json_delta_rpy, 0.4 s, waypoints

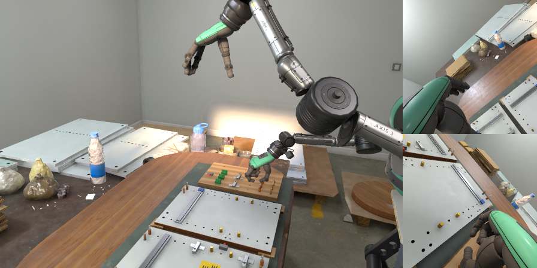R 527 -212 270, 4 2 -100, 86 50 4, 10, tips 17 29 107, 18 64 108, 6 43 74, -10 41 65, -22 39 59. L 597 142 768, 0 0 -100, -100 0 0, 96, tips 15 12 123, 21 -106 124, 4 -106 125, -13 -107 122, -28 -104 102. Base. Camera 247 919 884, 41 -85 -33, -90 -44 2

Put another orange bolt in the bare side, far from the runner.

{"right": {"position": {"x": 4.2, "y": -114.2, "z": -21.1}, "rotation": {"roll": -1.1, "pitch": 1.9, "yaw": 23.9}, "thumb": {"thumb_x": 0.0, "thumb_y": -0.1, "thumb_z": 0.1}, "index": {"index_x": -0.5, "index_y": -1.0, "index_z": -0.7}, "middle": {"middle_x": -0.1, "middle_y": 0.1, "middle_z": 0.2}, "ring": {"ring_x": 0.0, "ring_y": -0.2, "ring_z": 1.2}, "little": {"little_x": 0.2, "little_y": -0.2, "little_z": 0.1}}, "left": {"position": {"x": 0.1, "y": 0.4, "z": -0.2}}, "base": {"forward": 0.1, "left": 0.0, "turn_left": 0.0}}
